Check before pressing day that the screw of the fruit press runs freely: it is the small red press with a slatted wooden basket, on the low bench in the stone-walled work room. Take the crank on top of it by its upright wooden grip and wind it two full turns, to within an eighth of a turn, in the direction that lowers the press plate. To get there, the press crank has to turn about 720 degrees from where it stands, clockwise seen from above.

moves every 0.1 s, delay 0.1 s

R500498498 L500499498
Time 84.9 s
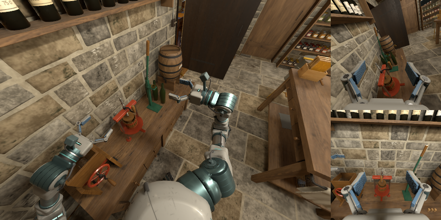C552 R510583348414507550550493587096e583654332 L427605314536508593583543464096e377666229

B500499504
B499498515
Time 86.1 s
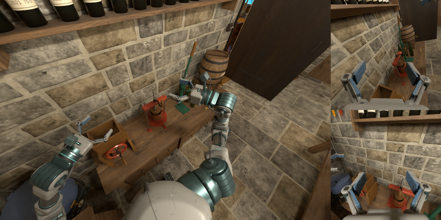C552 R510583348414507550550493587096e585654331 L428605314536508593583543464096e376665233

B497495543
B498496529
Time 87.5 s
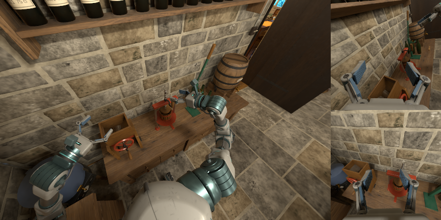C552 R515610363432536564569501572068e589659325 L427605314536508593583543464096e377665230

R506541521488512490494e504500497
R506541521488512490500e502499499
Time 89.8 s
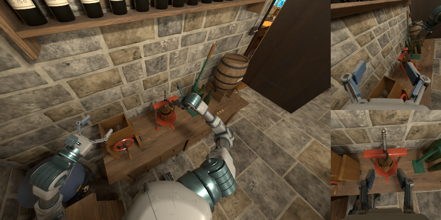C552 R516644382468571562589500546058e588659326 L428605314536508593583543464096e377665230

R491519514497500498488
R493516511498500499500
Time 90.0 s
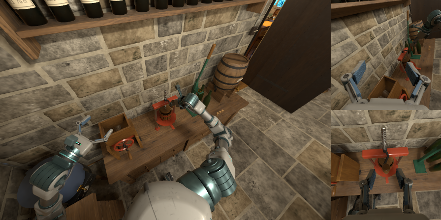C552 R514648385469573560589500546052e587660326 L428605314536508593583543464096e377665229

R496510507499500500493
R497506504
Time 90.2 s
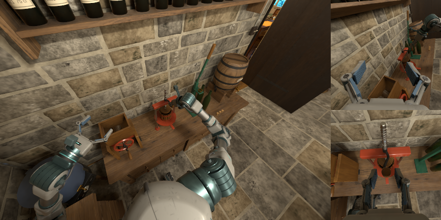C552 R513652388470575559589500546046e585661326 L428605314536508593583543464096e377665229

R498502501500500499500
hold
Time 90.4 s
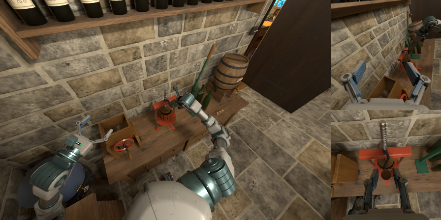C552 R512654390469575559589500546039e585662326 L428605314536508593583543464096e377665229

R500498499500500500500
R500498499500500500462
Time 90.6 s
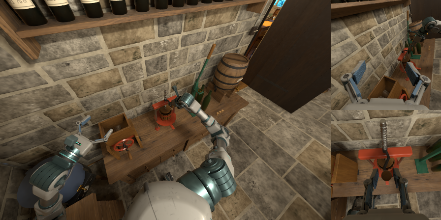C552 R512655390470576558589499546039e584661326 L428605314536508593583543464096e377665229

hold
hold
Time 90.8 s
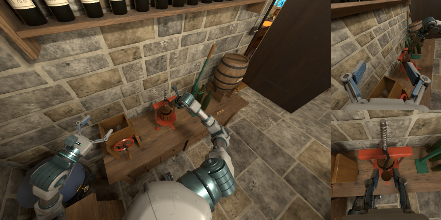C552 R512655390470576558589500546031e584661326 L428605314536508593583543464096e377665229

hold
hold
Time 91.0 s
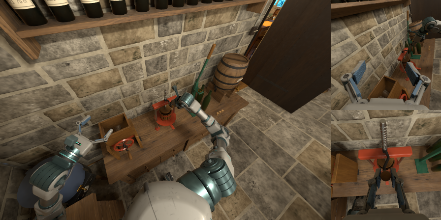C552 R512655390470576558589500546024e584661327 L428605314536508593583543464096e377665229

hold
R491498494
R480498490
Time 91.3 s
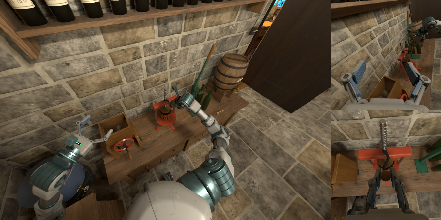C552 R512655390470576558589500546024e584661326 L428605314536508593583543464096e377665229

R467498490
R459499493e473497515
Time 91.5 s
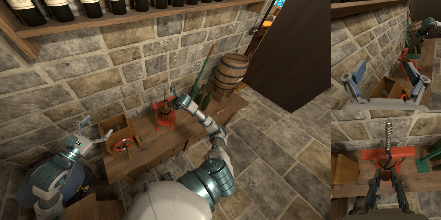C552 R507655388471576559589499545024e581662328 L427605314536508593582544464096e376665229

R453499497e470494517
R452499501500498501500e470490518
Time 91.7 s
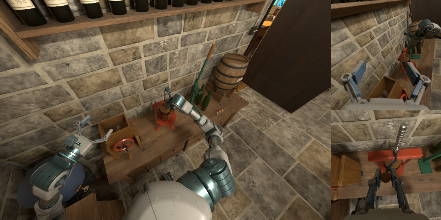C552 R498655387472576559590499544024e575662331 L427605314536508593583544464096e376666229

R451499507e466491516
R453499512
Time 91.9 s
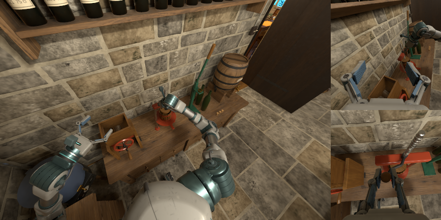C552 R488654388472576559590499544024e568660335 L427605314536508593583543464096e377665229

R456499521
R462499528500498501500
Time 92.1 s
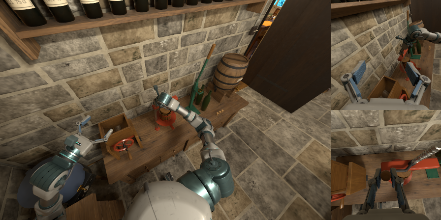C552 R479655393472576559590499544024e560658338 L427605314536508593583544464096e376666229

R472499536
R481499542
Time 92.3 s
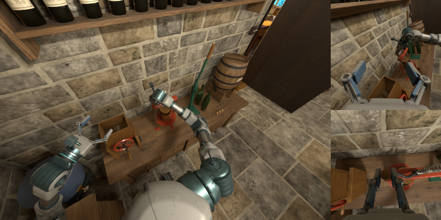C552 R473655400472576559590499544024e551656340 L427605314536508593582544464096e376666229

R491499545
R500499545
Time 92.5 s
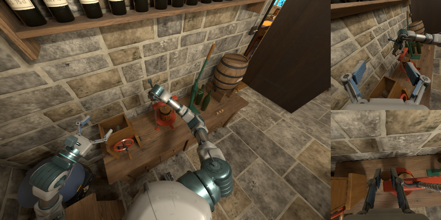C552 R470655410472576558589499545024e547653342 L427605314536508593583544464096e376666229

R509499545
R516499544502500500500
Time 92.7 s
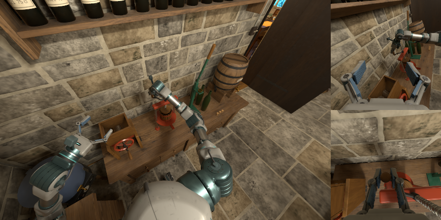C552 R471655420470576557589500546024e545650344 L427605314536508593583543464096e377666229

R526499541
R534499536
